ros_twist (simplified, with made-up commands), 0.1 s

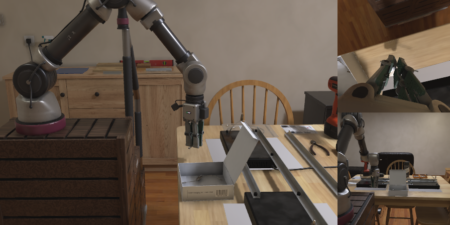R 331 494 75, 1 0 -100, -84 54 -1, 12. Camera 1578 421 552, -96 -1 -28, -1 100 -1

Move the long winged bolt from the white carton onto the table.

twist: {linear: {x: -0.223, y: -0.025, z: -0.030}, angular: {x: -0.02, y: 0.02, z: 0.95}}
gripper: {position: 0.000}
